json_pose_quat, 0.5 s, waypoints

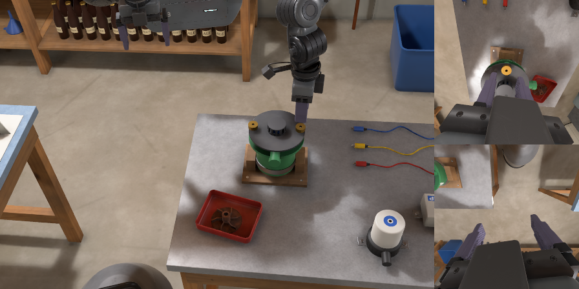R 299 -112 1158, 0 0 -100, 0 -100 0, 94. L 473 263 1026, 1 0 -100, 96 -29 0, 40. Base. Camera 1409 34 1973, -67 1 -74, 8 100 -6
{"right": {"position": [0.299, -0.112, 1.158], "rotation": [0.000, -1.000, 0.002, -0.001], "gripper": 0.094}, "left": {"position": [0.473, 0.263, 1.026], "rotation": [0.001, 0.804, 0.595, 0.003], "gripper": 0.040}, "base": [0.000, 0.000, 0.000]}

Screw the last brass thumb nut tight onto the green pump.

{"left": {"position": [0.473, 0.263, 1.079], "rotation": [-0.001, 0.804, 0.594, 0.000], "gripper": 0.090}}
